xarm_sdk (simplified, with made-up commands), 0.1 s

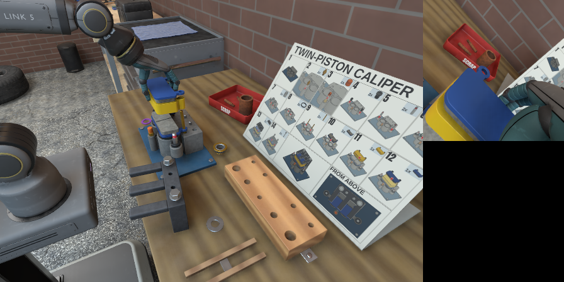R 418 1 178, -3 -1 -100, 100 0 -3, 46, tips 13 10 105, 20 69 106, 6 69 106. Base. Camera 305 -563 457, 32 72 -62, 90 -43 -3
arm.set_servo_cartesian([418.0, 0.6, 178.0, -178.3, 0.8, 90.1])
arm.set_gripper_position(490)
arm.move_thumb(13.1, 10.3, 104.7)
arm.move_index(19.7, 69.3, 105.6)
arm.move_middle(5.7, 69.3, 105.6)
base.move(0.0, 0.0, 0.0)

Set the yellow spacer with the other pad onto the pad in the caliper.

arm.set_servo_cartesian([417.9, 1.3, 170.2, -177.9, 0.3, 90.0])
arm.set_gripper_position(337)
arm.move_thumb(14.6, 32.1, 100.5)
arm.move_index(18.9, 57.9, 104.6)
arm.move_middle(5.2, 56.9, 103.3)
base.move(0.0, -0.1, 0.0)
